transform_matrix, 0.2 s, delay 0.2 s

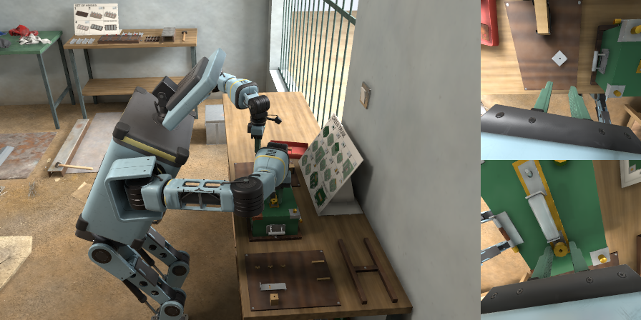R 501 -44 129, 0 0 -100, 100 -7 0, 32. L 454 278 172, 0 1 -100, -19 -98 -1, 32. Base. Camera 352 -1317 1089, 1 85 -52, 100 -2 0
right matrix: 0.074 0.997 -0.003 0.501 0.997 -0.074 -0.001 -0.044 -0.001 -0.003 -1.000 0.129; gripper: 0.032
left matrix: 0.982 -0.190 -0.001 0.454 -0.190 -0.982 0.010 0.278 -0.003 -0.010 -1.000 0.172; gripper: 0.032
base: 0.000 0.000 0.000

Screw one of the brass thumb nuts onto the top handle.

right matrix: -0.731 0.683 -0.003 0.500 0.683 0.731 -0.002 -0.045 0.001 -0.003 -1.000 0.128
